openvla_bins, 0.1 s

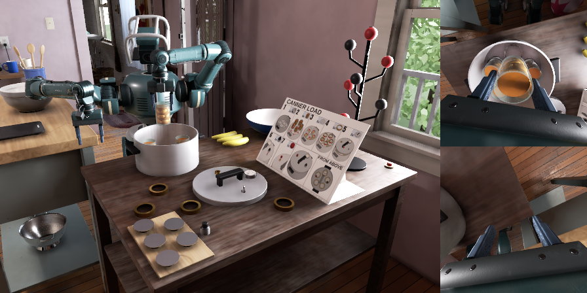R -520 -25 1377, -1 92 40, -95 11 -28, 72. L -245 -165 1457, 0 92 39, 99 -4 11, 63. Base. Camera 638, 0 -92 -39

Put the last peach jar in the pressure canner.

128 128 128 128 128 128 167 128 138 133 128 128 128 123 128 128 128
